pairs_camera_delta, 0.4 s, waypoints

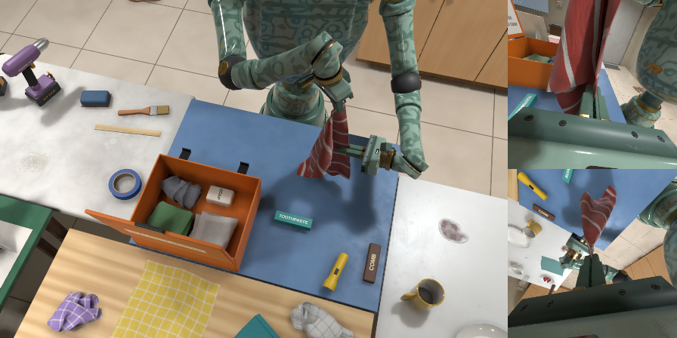R 222 -164 1173, 33 47 82, -46 -68 57, 2. L 266 -63 1354, -91 -23 34, 37 -82 44, 2. Base. Camera 1368, -2 -48 -88

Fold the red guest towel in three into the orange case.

R: position x=-12 y=-13 z=+17 rotation rx=-1.8 ry=+4.8 rz=+7.9 grip=-2 | L: position x=+26 y=-11 z=-16 rotation rx=-3.0 ry=+6.6 rz=-3.6 grip=+2 | base forward=+0 left=+0 turn_left=+0.0
